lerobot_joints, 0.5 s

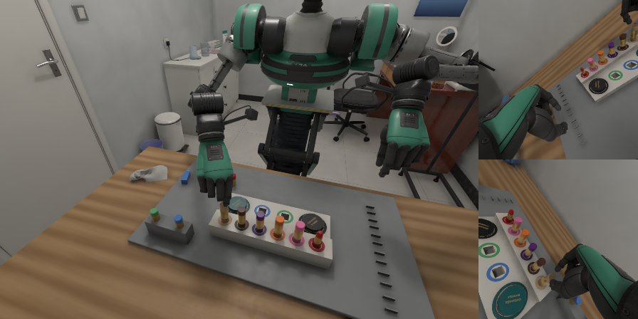R joints 44 24 -32 93 38 -73 3, 590 -103 914, 5 2 -100, 86 50 6, 8, tips 15 30 125, 16 63 125, 6 43 72, -9 40 63, -21 39 56. L joints 38 76 -35 136 51 -75 56, 428 243 971, -1 -1 -100, -100 -1 1, 15, tips 15 -26 125, 16 -68 126, 6 -43 74, -10 -40 66, -21 -39 60. Torso joints 273. Base. Camera 928 50 1292, -77 -26 -59, -32 95 0
{"right_j1.pos": 43.8, "right_j2.pos": 24.1, "right_j3.pos": -31.8, "right_j4.pos": 93.2, "right_j5.pos": 38.3, "right_j6.pos": -73.3, "right_j7.pos": 2.7, "right_grip.pos": 8, "right_thumb_x.pos": 15.1, "right_thumb_y.pos": 30.4, "right_thumb_z.pos": 124.5, "right_index_x.pos": 15.5, "right_index_y.pos": 63.3, "right_index_z.pos": 125.1, "right_middle_x.pos": 6.1, "right_middle_y.pos": 43.3, "right_middle_z.pos": 71.9, "right_ring_x.pos": -9.4, "right_ring_y.pos": 39.6, "right_ring_z.pos": 62.7, "right_little_x.pos": -21.4, "right_little_y.pos": 39.1, "right_little_z.pos": 56.4, "left_j1.pos": 37.6, "left_j2.pos": 76.4, "left_j3.pos": -35.0, "left_j4.pos": 135.8, "left_j5.pos": 51.1, "left_j6.pos": -74.7, "left_j7.pos": 55.7, "left_grip.pos": 15, "left_thumb_x.pos": 14.9, "left_thumb_y.pos": -26.0, "left_thumb_z.pos": 124.5, "left_index_x.pos": 15.6, "left_index_y.pos": -68.3, "left_index_z.pos": 125.6, "left_middle_x.pos": 6.1, "left_middle_y.pos": -43.4, "left_middle_z.pos": 74.0, "left_ring_x.pos": -9.8, "left_ring_y.pos": -40.0, "left_ring_z.pos": 66.2, "left_little_x.pos": -20.9, "left_little_y.pos": -39.1, "left_little_z.pos": 59.5, "t1.pos": 272.7, "forward.pos": 0.0, "left.pos": 0.0, "turn_left.pos": 0.0}

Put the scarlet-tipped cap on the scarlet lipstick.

{"right_j1.pos": 29.8, "right_j2.pos": 34.2, "right_j3.pos": -27.9, "right_j4.pos": 114.2, "right_j5.pos": 39.0, "right_j6.pos": -77.5, "right_j7.pos": 9.1, "right_grip.pos": 19, "right_thumb_x.pos": 15.3, "right_thumb_y.pos": 23.5, "right_thumb_z.pos": 124.9, "right_index_x.pos": 15.1, "right_index_y.pos": 69.7, "right_index_z.pos": 125.5, "right_middle_x.pos": 6.0, "right_middle_y.pos": 43.5, "right_middle_z.pos": 74.4, "right_ring_x.pos": -9.4, "right_ring_y.pos": 39.6, "right_ring_z.pos": 64.7, "right_little_x.pos": -21.5, "right_little_y.pos": 39.1, "right_little_z.pos": 59.4, "left_j1.pos": 37.5, "left_j2.pos": 76.4, "left_j3.pos": -35.1, "left_j4.pos": 135.7, "left_j5.pos": 51.1, "left_j6.pos": -74.6, "left_j7.pos": 55.7, "left_grip.pos": 15, "left_thumb_x.pos": 15.1, "left_thumb_y.pos": -25.9, "left_thumb_z.pos": 124.5, "left_index_x.pos": 15.5, "left_index_y.pos": -68.0, "left_index_z.pos": 125.5, "left_middle_x.pos": 6.0, "left_middle_y.pos": -43.3, "left_middle_z.pos": 74.0, "left_ring_x.pos": -9.9, "left_ring_y.pos": -40.1, "left_ring_z.pos": 65.5, "left_little_x.pos": -20.7, "left_little_y.pos": -39.1, "left_little_z.pos": 59.7, "t1.pos": 273.3, "forward.pos": -0.3, "left.pos": 0.0, "turn_left.pos": 0.0}
